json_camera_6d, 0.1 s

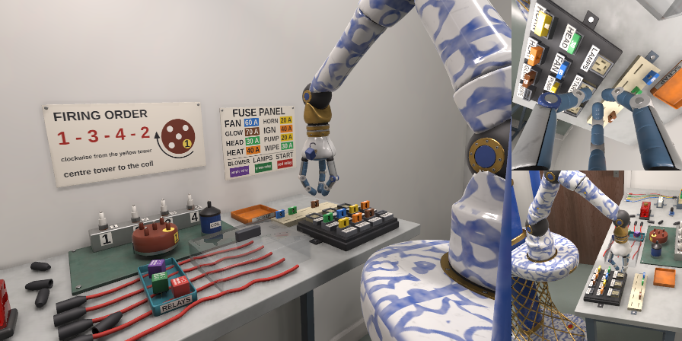R 176 54 792, 7 98 20, -58 -12 81, 16, tips 0 -17 145, 13 10 145, -13 9 145. Base. Camera 304, -6 -98 -17
{"arm": {"position": [0.176, 0.054, 0.792], "rotation": [-0.812, 0.172, -0.558, -0.580, -0.119, 0.806], "gripper": 0.016, "thumb": [0.000, -0.017, 0.145], "index": [0.013, 0.010, 0.145], "middle": [-0.013, 0.009, 0.145]}, "base": [0.000, 0.000, 0.000]}

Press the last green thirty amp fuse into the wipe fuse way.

{"arm": {"position": [0.138, 0.051, 0.834], "rotation": [-0.816, 0.168, -0.553, -0.573, -0.114, 0.811], "gripper": 0.022, "thumb": [0.000, -0.019, 0.147], "index": [0.016, 0.010, 0.146], "middle": [-0.017, 0.010, 0.147]}, "base": [0.000, 0.000, 0.000]}
